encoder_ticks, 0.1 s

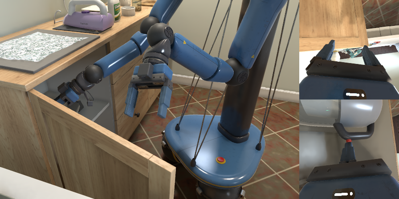R joints -10 35 35 -43 -17 48, 788 -133 172, 85 -5 -53, 6 100 0, 0. L joints -5 10 115 -40 -90 23, 567 320 367, 49 61 -62, -60 76 26, 86. Torso joints 485. Camera 764 772 702, -36 -78 -52, -91 42 0
1931,2451,2446,1563,1853,2599,0,1994,2159,3362,1591,1023,2306,86,485

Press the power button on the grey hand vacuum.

1932,2473,2388,1483,1875,2683,0,1992,2152,3395,1589,1001,2289,94,485
